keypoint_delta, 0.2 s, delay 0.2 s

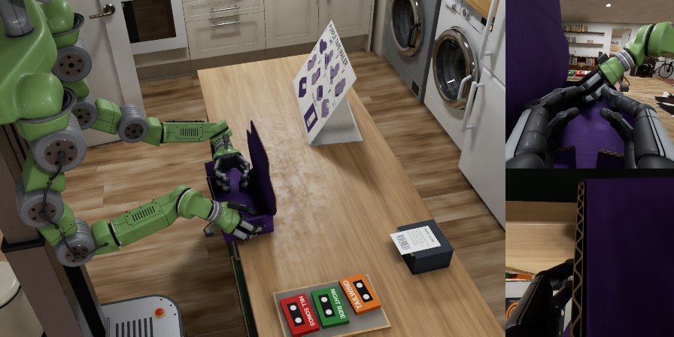R -52 1207 1123, 74 64 19, -25 1 97, 11, tips 19 -10 146, 18 17 144, -18 11 146, -18 -10 145. L -117 1153 1263, 25 5 -97, -97 -2 -25, 31, tips 19 23 147, 18 -24 147, -18 -24 147, -18 24 147. Base. Camera 2112, -4 66 75, 100 5 0

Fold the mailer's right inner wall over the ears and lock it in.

R497513499504491512510491491t500506497i500495498m500489495r500509496 L500503499494497498503498501t500500500i500500500m500501499r500500499 B500500500
